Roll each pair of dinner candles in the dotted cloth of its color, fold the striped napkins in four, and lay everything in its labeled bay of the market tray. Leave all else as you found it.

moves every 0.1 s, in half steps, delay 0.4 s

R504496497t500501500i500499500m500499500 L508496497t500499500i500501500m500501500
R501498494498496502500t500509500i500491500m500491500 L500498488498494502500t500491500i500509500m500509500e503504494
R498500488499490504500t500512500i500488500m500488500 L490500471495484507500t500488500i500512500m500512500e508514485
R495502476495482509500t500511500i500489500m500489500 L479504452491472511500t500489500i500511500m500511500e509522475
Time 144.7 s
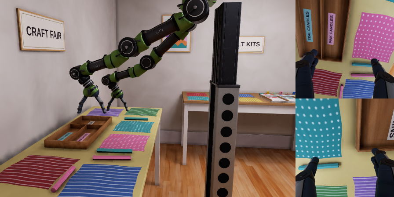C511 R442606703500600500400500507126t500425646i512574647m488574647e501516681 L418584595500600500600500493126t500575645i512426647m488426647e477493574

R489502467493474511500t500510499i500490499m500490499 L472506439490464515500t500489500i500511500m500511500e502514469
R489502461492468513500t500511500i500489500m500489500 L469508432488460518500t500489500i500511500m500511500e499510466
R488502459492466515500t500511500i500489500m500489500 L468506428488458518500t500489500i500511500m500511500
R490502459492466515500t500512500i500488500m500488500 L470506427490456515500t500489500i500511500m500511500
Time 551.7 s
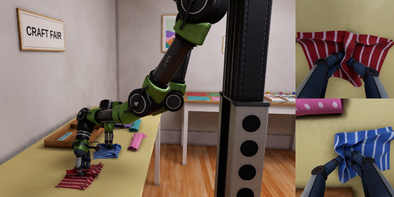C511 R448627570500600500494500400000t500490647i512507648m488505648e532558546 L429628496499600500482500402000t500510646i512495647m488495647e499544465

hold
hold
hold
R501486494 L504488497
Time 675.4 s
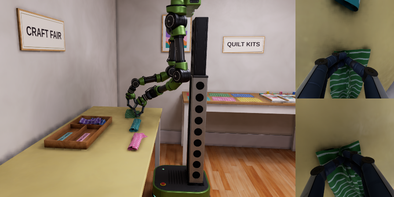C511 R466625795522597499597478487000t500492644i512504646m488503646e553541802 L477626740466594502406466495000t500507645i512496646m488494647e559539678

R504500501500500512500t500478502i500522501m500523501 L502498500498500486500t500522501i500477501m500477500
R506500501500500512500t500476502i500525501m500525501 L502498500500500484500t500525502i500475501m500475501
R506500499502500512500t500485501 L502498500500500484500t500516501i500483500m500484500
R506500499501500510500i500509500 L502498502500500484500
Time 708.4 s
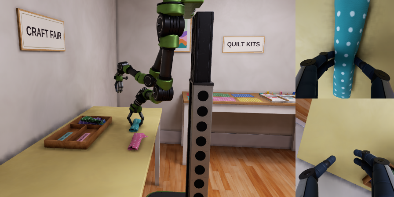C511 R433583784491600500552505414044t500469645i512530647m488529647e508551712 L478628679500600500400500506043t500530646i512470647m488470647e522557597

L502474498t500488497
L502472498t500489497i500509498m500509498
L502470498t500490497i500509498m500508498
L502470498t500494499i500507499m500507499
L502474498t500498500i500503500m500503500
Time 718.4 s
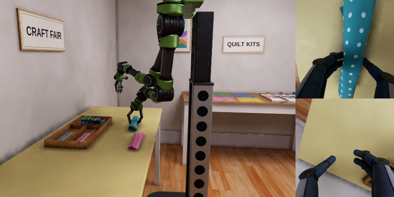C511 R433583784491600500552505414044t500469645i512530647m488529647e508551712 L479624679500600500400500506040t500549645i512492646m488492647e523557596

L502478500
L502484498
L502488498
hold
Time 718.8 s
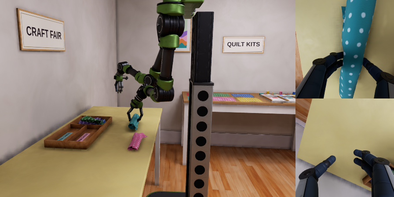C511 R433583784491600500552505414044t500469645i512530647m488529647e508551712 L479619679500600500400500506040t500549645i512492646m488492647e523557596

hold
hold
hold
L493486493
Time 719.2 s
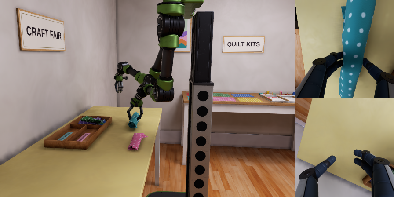C511 R433583784491600500552505414044t500469645i512530647m488529647e508551712 L479617679500600500400500506040t500549645i512492646m488492647e523557595

L482474486
L467458476
L455448468
L446444459500502502500
L443450451501502504500
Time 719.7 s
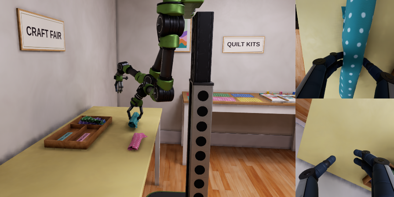C511 R433583785491600500552505414044t500469645i512530647m488529647e508551712 L479616679500600500400500506040t500549645i512492646m488492647e523557595

L440460445501500506500
L438468444501500508500
L435476440499500508500
L435482440499502508500
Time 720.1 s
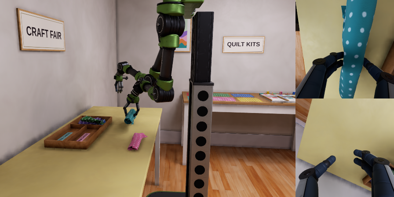C511 R433583784491600500552505414044t500469645i512530647m488529647e508551712 L472609674500600500400500506040t500549645i512492646m488492647e522558593

L433484438499502508500
L435486438501502510500
L435488438501500510500
L435490438501500510500
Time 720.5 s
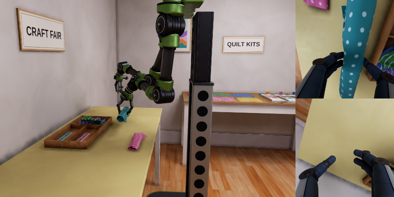C511 R433583784491600500552505414044t500469645i512530647m488529647e508551713 L461603665497600501400497507040t500549645i512492646m488492647e522559588

L433490440499500508500
L431490441499502508500
L430492443499502510500
L428494445500502512500
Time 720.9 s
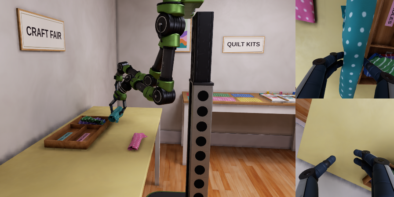C511 R433583784491600500552505414044t500469645i512530647m488529647e508551713 L449601655492600501401492508040t500549645i512492646m488492647e523559584

L428498447500500512500
L427498449500500514500
L427500451500500516500
L425502454502502516500
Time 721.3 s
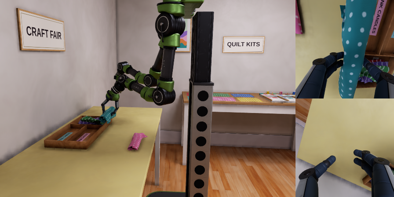C511 R433583784491600500552505414044t500469645i512530647m488529647e508551713 L436599644487599501401487508040t500549645i512492646m488492647e522559583

L425502456502502516500
L423502456500502516500
L423502456500502516500
L423504456500502516500
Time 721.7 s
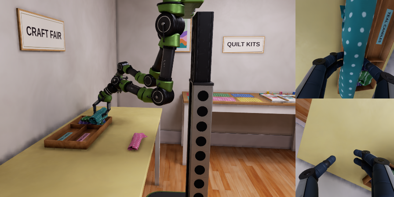C511 R433583784491600500552505414044t500469645i512530647m488529647e508551713 L422599635479598501403479509040t500549645i512492646m488492647e520559582

L421504456500500516500
L422506458500500516500
L422510460500502516500
L421514464500502518500
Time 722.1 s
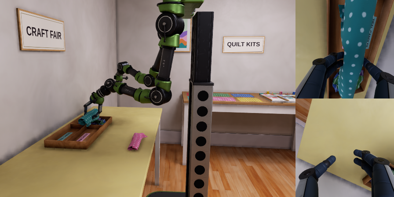C511 R433583784491600500552505414044t500469645i512530647m488529647e508551713 L409600628472596502405472510039t500548645i512492646m488492647e517559583

L421522470501500522500
L422526476501500526500
L431530483501500526500
L440528488503500526500
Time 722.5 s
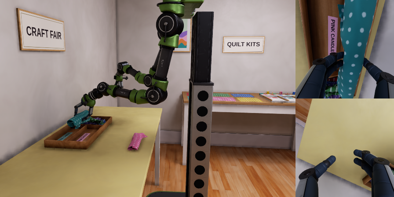C511 R433583784491600500552505414044t500469645i512530647m488529647e508551713 L395602621463593502408463510039t500548645i512492646m488492647e512558584

L457524494503500520500
L473516498502502514500
L488508498
hold
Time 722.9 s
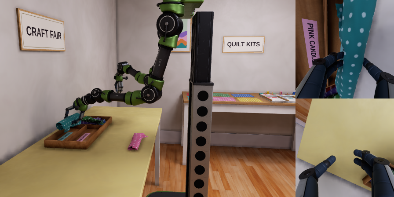C511 R433583784491600500552505414044t500469645i512530647m488529647e508551713 L381606617451587503413451510039t500548645i512492646m488492647e505556585

hold
L502496498
hold
hold
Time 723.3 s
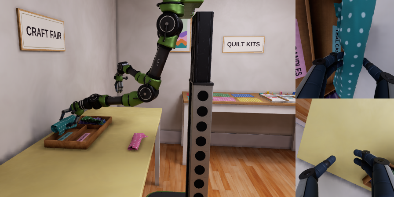C511 R433583785491600500552505414044t500469645i512530647m488529647e508551713 L374610617443582504419443510039t500548645i512492647m488492647e501555586

hold
hold
L501502496500498500500
L499510496
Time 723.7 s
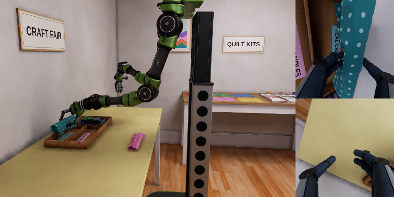C511 R433583784491600500552505414044t500469645i512530647m488529647e508551712 L374610617443582504419443510039t500548645i512492647m488492647e501555586

L497518494502498498500
L493524495502498498500
L493528493504496497500
L493530495
L497530496502496498500
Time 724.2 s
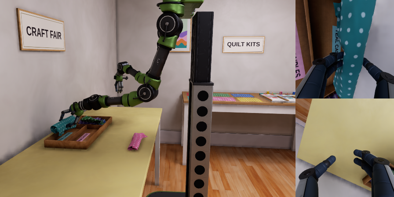C511 R433583784491600500552505414044t500469645i512530647m488529647e508551713 L374611616443582504418443509039t500548645i512492647m488492647e500554586

L504528497501498496500
L506526497501498490500
L510524497500500484500
L510520497499500478500
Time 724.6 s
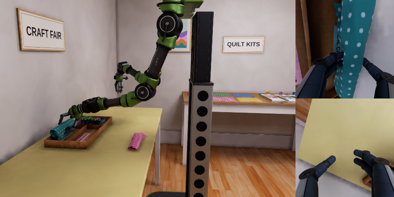C511 R433583784491600500552505414044t500469645i512530647m488529647e508551713 L372617616444583504417444507039t500548645i512492647m488492647e496553587

L512516496499500474500
L512510498498500472500
L512508498498500472500
L510506499498502472500
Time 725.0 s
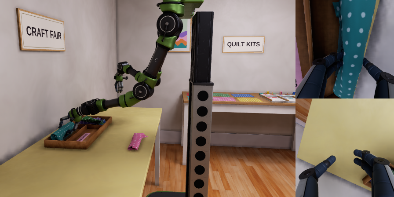C511 R433583785491600500552505414044t500469645i512530647m488529647e508551713 L373622615451587503413451506039t500548645i512492647m488492647e494552588

L508504499498502472500
L510504499498500472500
L508502499498500472500
L508502499498500472500
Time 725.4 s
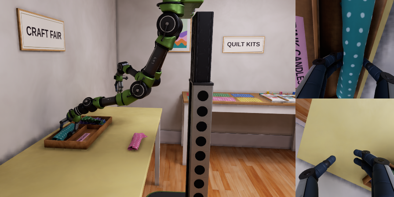C511 R433583784491600500552505414044t500469645i512530647m488529647e508551712 L375624615465594502407465507039t500548645i512492647m488492647e491551588

L506500497498500472500
L506500497499500474500
L506498497499500478500
L504498497500500484500
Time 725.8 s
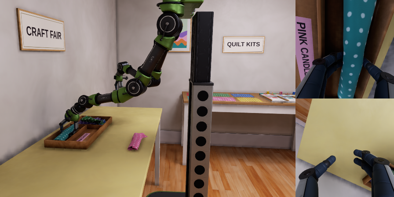C511 R433583784491600500552505414044t500469645i512530647m488529647e508551712 L377625615481598501402481507039t500548645i512492647m488492647e485547590

L504498497500500488500
hold
hold
hold
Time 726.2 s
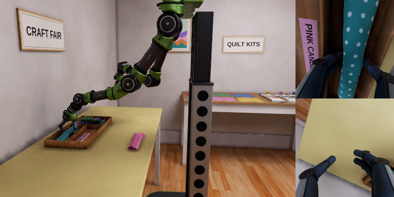C511 R433583785491600500552505414044t500469645i512530647m488529647e508551712 L378626615496600500400496507039t500548645i512492647m488492647e477543591

L502496500
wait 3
Lt500509500i500497500m500496500
Lt500512499
Lt500512499
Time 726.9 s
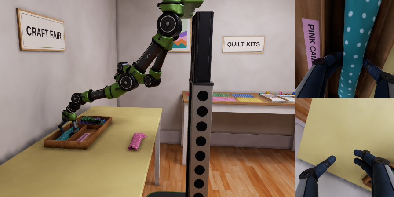C511 R433583784491600500552505414044t500469645i512530647m488529647e508552712 L378626615500600500400500507039t500548645i512492646m488492647e474540592

Lt500502500i500496500m500496500
Lt500495501i500496500m500496500
Lt500492501
Li500496500m500496499
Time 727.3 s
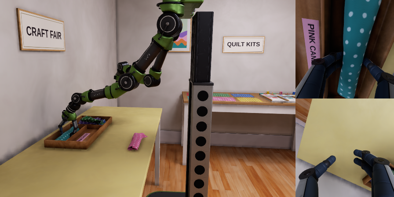C511 R433583784491600500552505414044t500469645i512530647m488529647e508551712 L378626615500600500400500507052t500558644i512490646m488489647e474540592

Li500495500m500496499
hold
L504500497i500495500m500495500
Lt500499500i500494500m500494500
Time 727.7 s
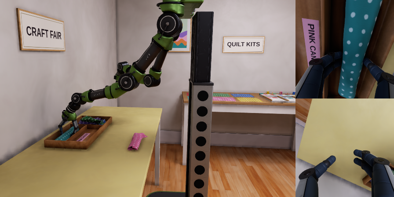C511 R433583784491600500552505414044t500469645i512530647m488529647e508551712 L378626615500600500400500507050t500553645i512486646m488485647e474540592

Li500494501m500494501
Li500492502m500492502
Li500492502
L506498497i500493502m500494502
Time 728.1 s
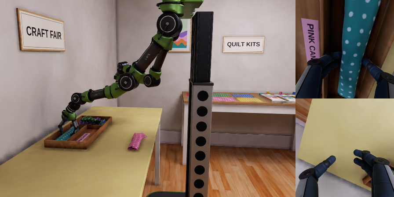C511 R433583785491600500552505414044t500469645i512530647m488529647e508551712 L377626615500600500400500508050t500551645i512484646m488483646e474540592

L506492497
L504486497
L504476497i500504499m500505498
L504470497i500507498m500506498
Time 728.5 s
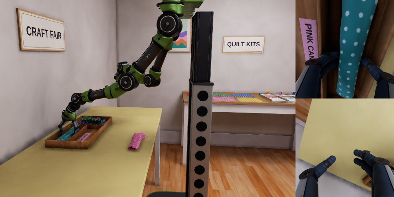C511 R433583785491600500551505414044t500469645i512530647m488529647e508552712 L377626615500600500400500507055t500551645i512479647m488478647e474540592

L502466498i500506498
L502464498i500502500m500502500
L502462498i500499500
L504464497
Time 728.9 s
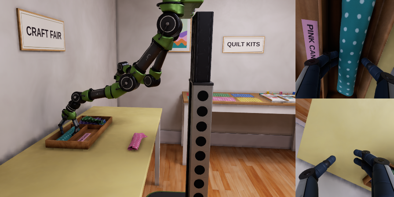C511 R433583784491600500552505414044t500469645i512530647m488529647e508552712 L378623615500600500400500507055t500551645i512479647m488479647e476542591

L504466497i500499500
L502470498
L502478498
L500484498
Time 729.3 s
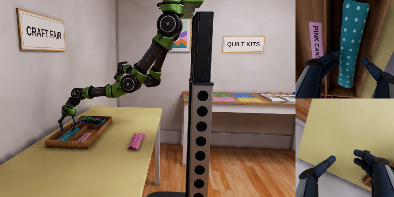C511 R433583784491600500552505414044t500469645i512530647m488529647e508551712 L378617615500600500400500507053t500551645i512481646m488481647e477543591

hold
hold
hold
hold
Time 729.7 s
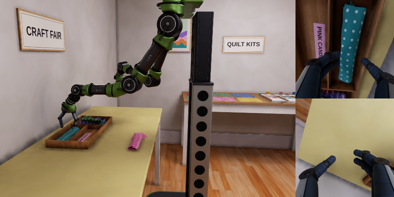C511 R433583784491600500552505414044t500469645i512530647m488529647e508551712 L378613615500600500400500507053t500551645i512481646m488481647e478543590

L520488495t500493500i500477500m500476500
L539480493t500498500i500471500m500471500
L567470489i500475500
L587464486
L603466484
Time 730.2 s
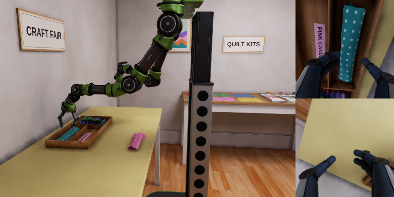C511 R433583785491600500552505414044t500469645i512530647m488529647e508551712 L378612615500600500400500507053t500551645i512480646m488481647e478543590

L608474481
L610486481
L610496479
L610502481
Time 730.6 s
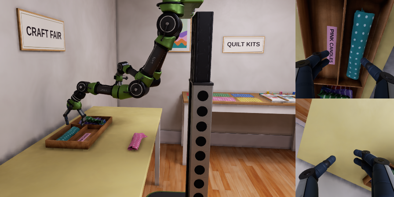C511 R433583784491600500552505414044t500469645i512530647m488529647e508552712 L389607613500600500400500507078t500548645i512453647m488453647e488549588

L612504481
L612504481
L612504479500502500500
L610504479
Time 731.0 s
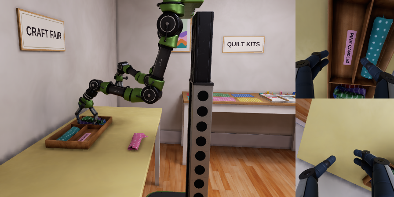C511 R433583784491600500552505414044t500469645i512530647m488529647e508551713 L408605610500600500400499507079t500549645i512453647m488452647e506556583

L610504481
L610504481
L610506481
L612506481500500498500
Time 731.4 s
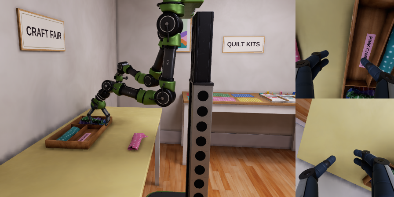C511 R433583784491600500552505414044t500469645i512530647m488529647e508551713 L430605607499600500400499508079t500549645i512453647m488452647e529560576

L612506481
L610510481
L610514481
L607524482500502500500
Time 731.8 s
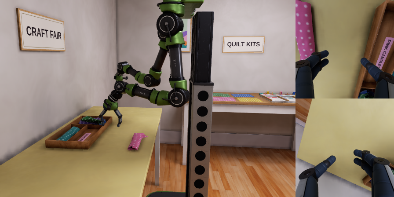C511 R433583784491600500552505414044t500469645i512530647m488529647e508551713 L446606604499600500400499508079t500549645i512453647m488452647e542558571

L605532482
L593538484
L581538487
L559532490
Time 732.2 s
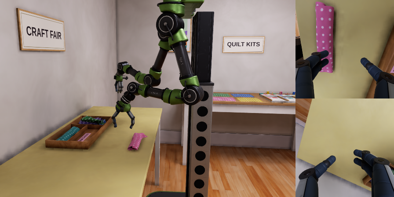C511 R433583784491600500552505414044t500469645i512530647m488529647e508551713 L465608601500600500400500508079t500549645i512453647m488452647e558554562

L539524493
L522512495
hold
hold
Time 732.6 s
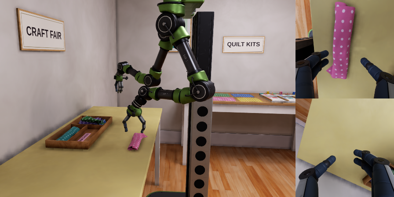C511 R433583784491600500552505414044t500469645i512530647m488529647e508551713 L481615599500600500400500509079t500549645i512453647m488452647e568547550

L502500500
hold
L502502500
L502508500
